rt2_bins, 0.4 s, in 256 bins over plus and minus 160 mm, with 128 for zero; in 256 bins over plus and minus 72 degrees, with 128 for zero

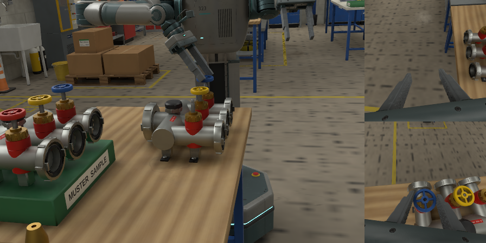R 642 -50 203, 24 55 -80, 91 -41 0, 56. L 584 278 312, 61 1 -79, 3 -100 0, 70. Base. Camera 1989 -26 513, -94 -8 -33, -6 100 -6

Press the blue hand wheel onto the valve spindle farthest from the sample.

0 128 128 122 128 128 128 163 128 128 128 128 128 128 116 128 128 128
